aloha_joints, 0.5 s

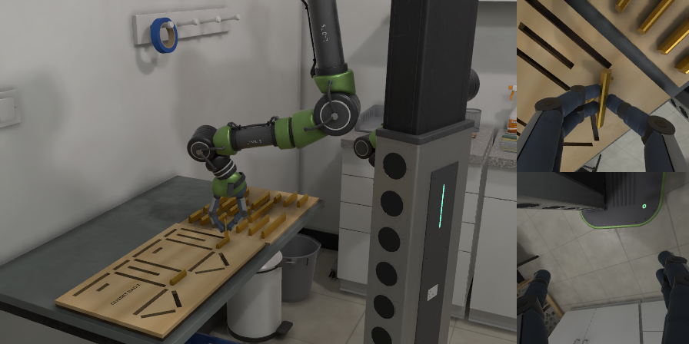R joints 0 -28 84 0 -112 0, 71 -221 804, -28 0 -96, 96 0 -28, 126, tips 0 -75 146, 12 74 147, -12 74 147. L joints 33 -18 98 13 -111 22, 261 314 873, 7 7 -100, -58 -81 -10, 4, tips 0 11 144, 12 -10 146, -12 -10 146. Torso joints 827. Base. Camera -803 1182 1484, 70 -64 -32, -68 -73 -1
[0.578, -0.323, 1.712, 0.234, -1.944, 0.391, 0.03, 0.000, 0.011, 0.144, 0.012, -0.010, 0.146, -0.012, -0.010, 0.146, 0.001, -0.490, 1.473, -0.001, -1.963, 0.001, 1.00, 0.000, -0.075, 0.146, 0.012, 0.074, 0.147, -0.012, 0.074, 0.147, 0.827, 0.000, 0.000, 0.000]

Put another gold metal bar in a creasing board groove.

[0.969, -0.329, 1.683, 0.098, -1.939, 0.178, 0.00, 0.000, -0.015, 0.129, 0.012, 0.012, 0.134, -0.012, 0.011, 0.135, 0.001, -0.490, 1.472, -0.001, -1.963, 0.001, 1.00, 0.000, -0.075, 0.146, 0.012, 0.074, 0.147, -0.012, 0.074, 0.147, 0.827, 0.000, 0.000, 0.000]
